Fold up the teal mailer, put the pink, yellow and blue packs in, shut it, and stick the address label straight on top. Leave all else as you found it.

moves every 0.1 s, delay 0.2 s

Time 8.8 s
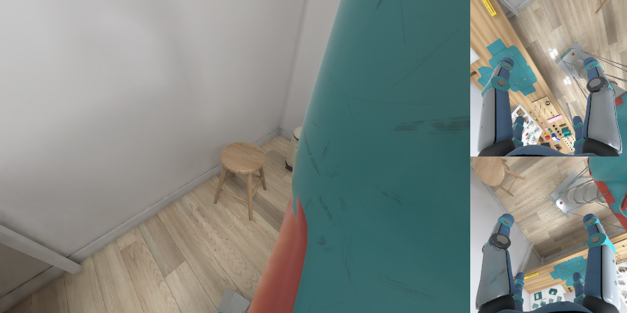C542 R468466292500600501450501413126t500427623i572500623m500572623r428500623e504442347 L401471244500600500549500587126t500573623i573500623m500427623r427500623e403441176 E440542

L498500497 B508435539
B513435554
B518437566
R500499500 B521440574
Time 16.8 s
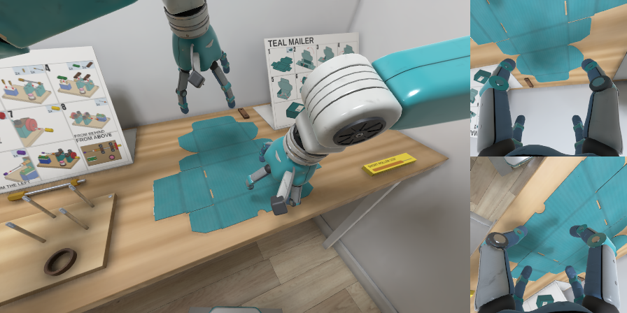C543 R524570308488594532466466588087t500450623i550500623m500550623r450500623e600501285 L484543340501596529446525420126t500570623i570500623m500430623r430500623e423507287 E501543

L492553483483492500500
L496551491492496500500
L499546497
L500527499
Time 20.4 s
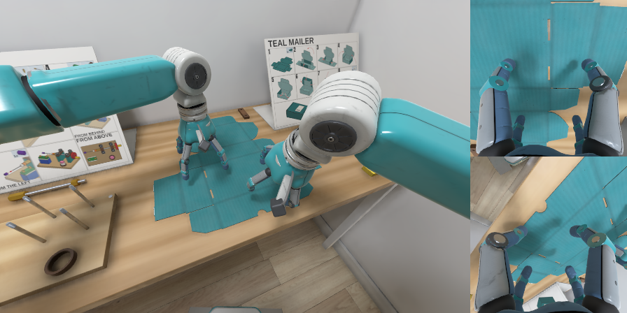C543 R525576309488594532466466588087t500450623i550500623m500550623r450500623e593536255 L479580332500600500460500409126t500570623i570500623m500430623r430500623e429519280 E501543

L500502500
L500499499
hold
L500500499
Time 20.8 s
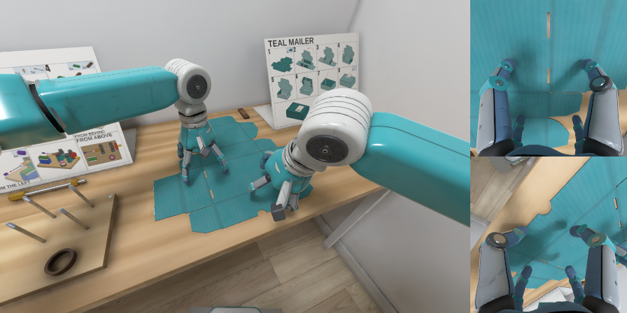C543 R525579309488594532466466587087t500450623i550500623m500550623r450500623e593536254 L479582332500600500460500408126t500570623i570500623m500430623r430500623e430520279 E501543

L500504499
L501508498
L501508498
L500507499
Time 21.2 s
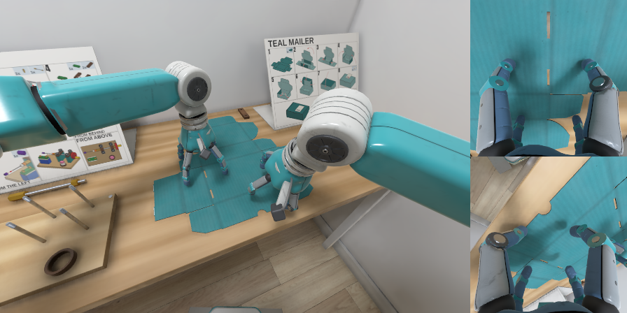C543 R525579309488594532466466587087t500450623i550500623m500550623r450500623e593536254 L479584331500600500460500408126t500570623i570500623m500430623r430500623e431520279 E501543

L499508499
L500510499r501500500
Li499500500
hold
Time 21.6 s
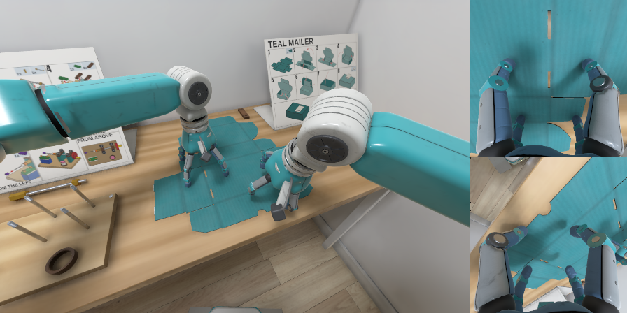C543 R525579309488594532466465587087t500450623i550500623m500550623r450500623e593536255 L480585332500600501460501408126t500570623i570500623m500430623r429500623e431520279 E501543

Lt500499501
hold
L499510498i498500501
R498501500 L499512498499500500500t500498501r502500501
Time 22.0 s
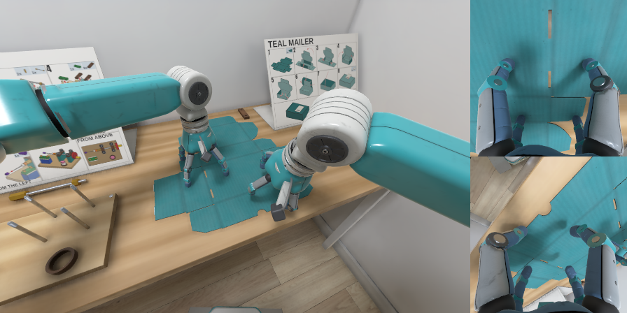C543 R525579309488594532466466587087t500450623i550500623m500550623r450500623e593536255 L480585332500600501460501408126t500571623i571500623m500431623r430500623e431520279 E501543

R497502498 Lt500497501
R498503497 L499513498i498500501
R498503498
R499504499 Lt500496502
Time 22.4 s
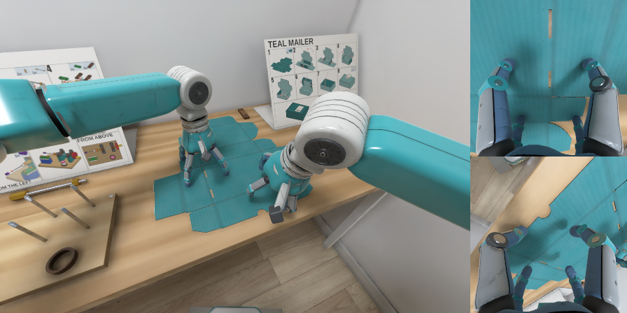C543 R525580308488594532466465587087t500450623i550500623m500550623r450500623e593537254 L480585333500600501460501409126t500571623i571500623m500431623r430500623e431520280 E501543

R500504501 Li497500501m500499500
R500504502 Lt500495502
R500504502 Lr503500501
R500500501
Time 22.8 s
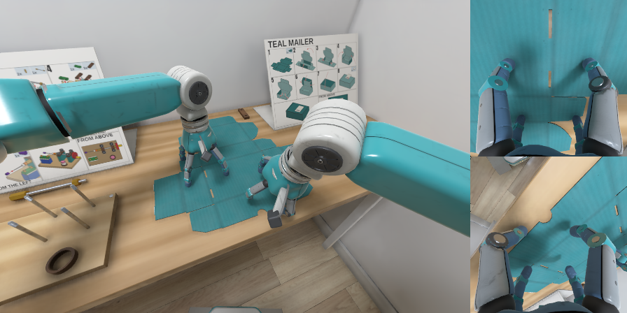C543 R524582308488594532466466587087t500450623i550500623m500550623r450500623e592537254 L480585333500600501460501409126t500571623i570500623m500431623r430500623e432520280 E501543

Lt500495502
R500499502 Lt500494502m500498500
Li497500502
hold
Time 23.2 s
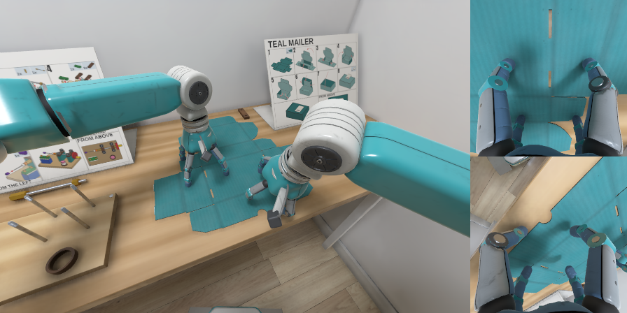C543 R524582308488594532466466587087t500450623i550500623m500550623r450500623e592537254 L480585333500600501460501409126t500571623i570500623m500431623r430500623e432520280 E501543

Li496500502
R500500502 Lt500493502
R500500504 Li496500501r504500502
R499500507
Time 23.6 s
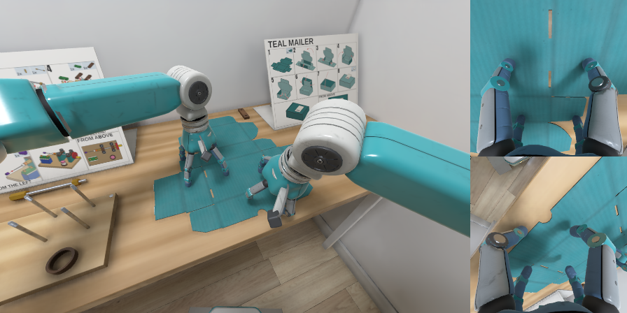C543 R524582308488594532466466587087t500450623i550500623m500550623r450500623e592537254 L480585333501600501460501409126t500571623i570500624m500430623r430500623e431520280 E501543

R498501508 Lt500492502
R498501507 Li496500501
R498501507
R498501507500500501500 Lt500492502m500499499
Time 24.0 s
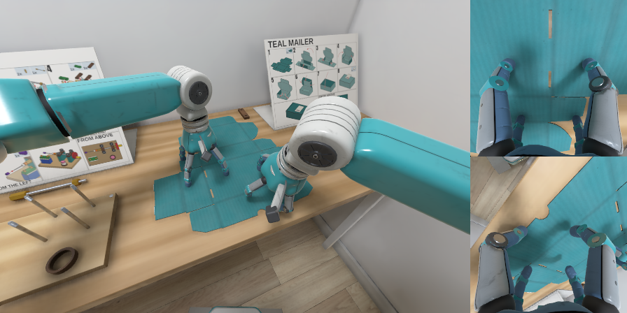C543 R524582310488594532466466588088t500449623i550500623m500550623r450500623e591537255 L480585333500600501460501409126t500571623i570500623m500430623r429500623e432520280 E501543

R498501508
R498501508 Lt500491502r505500501
R497501509t500504501
R498502508t500507501
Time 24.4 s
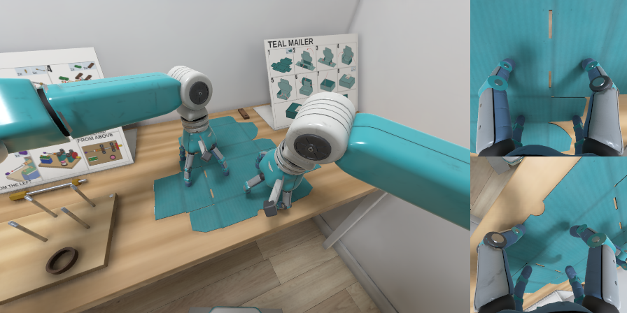C543 R523581312487594531466467588091t500446623i550500623m500550623r450500623e590536256 L480585333500600501460501409126t500571623i570500623m500430623r429500623e432520280 E501543

R498502507t500510501 Lt500491503i495500502
Rt500512501 Lr506500502
R499502505t500514501
Rt500516501 L498514498m500500501
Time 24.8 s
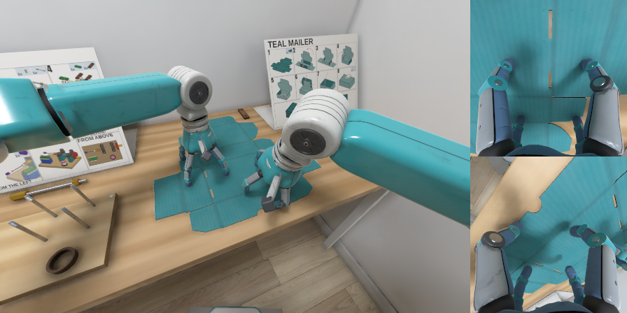C543 R523581313488595530466468588095t500442623i550500623m500550623r450500623e589536258 L480585333500600500460501409126t500570623i570500623m500429622r429500622e432520280 E501543

R499502506t500517500 Lr507500503
R498502508t500519500
R497501510t500520500 Lt500491503m500501501
R497498509504500502500t500521500
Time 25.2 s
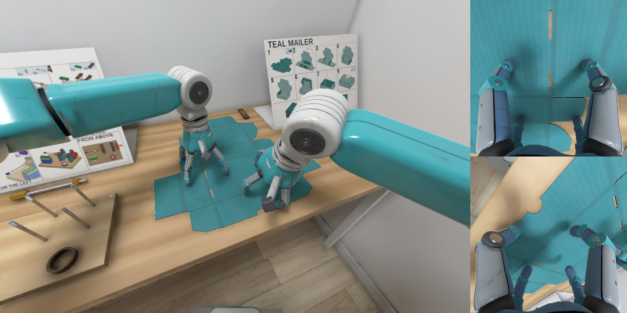C543 R523581313488595530466468588094t500443623i550500623m500550623r450500623e589536258 L480585333500600500460501408126t500570623i570500623m500429623r429500623e432520280 E501543

R497496507506500503500t500523500
R497494505508501503500t500524499
R497492505508501504500t500525499 Lm500502500r508500502
R497490505509500504500t500526498
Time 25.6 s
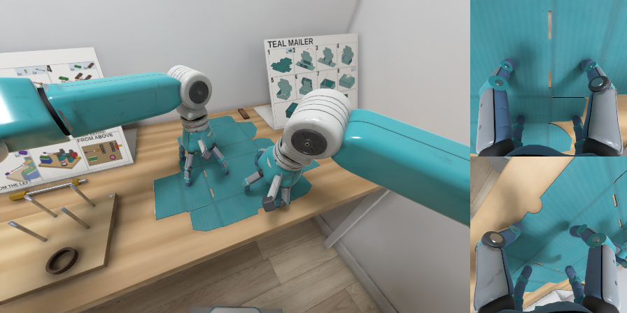C543 R523581314487593534466464587094t500443623i550500623m500550623r450500623e590536257 L479585333500600500461500408126t500570623i570500623m500429623r429500623e432520280 E501543

R497490505509501504500t500527498 Lm500503500
R496489504509501505500t500527498 Lt500491502m500503501
R496489504510501505500t500527497
R496488505511501505500t500527497 Lm500504502r509500503
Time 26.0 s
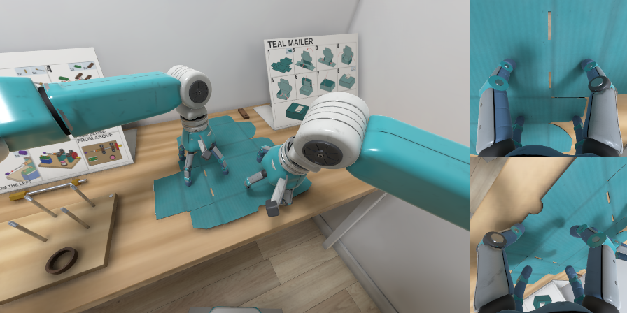C543 R523577313484589542467455583091t500446623i550500623m500550623r450500623e593537254 L479585333500600500461500408126t500570623i570500623m500429622r429500623e432520280 E501543

R495488506509500505500t500526497 L500514496
R499493503t500493501 Lt500492502
R500492503502501501500t500481503 Lm500505502r510500503
R499492505t500481502
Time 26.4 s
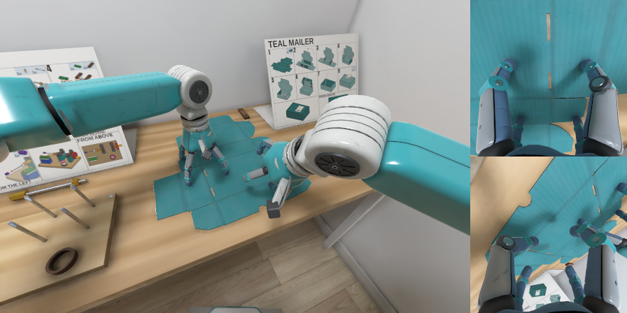C543 R522573314479583551470445578068t500469621i550500623m500550623r450500623e595537251 L480585333500600500461500408126t500569623i570500623m500429623r429500623e432520280 E501543

R498492506500500500500
R498492507 Lm500506502r511500503
R497492508
R496491509t500499500
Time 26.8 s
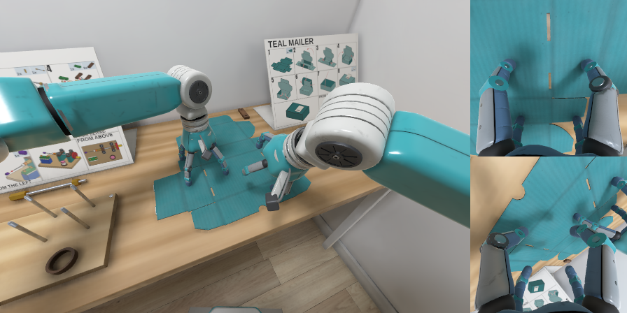C543 R522570316480583552470444577086t500451623i550500623m500550623r450500623e595537252 L480585333500600500461500408126t500569623i570500623m500429623r429500623e432520280 E501543

R496492510 Lt500493503
R497493511 Lm500507502
R498492509 Lt500493502r512500504
R501488500 Lm500507502
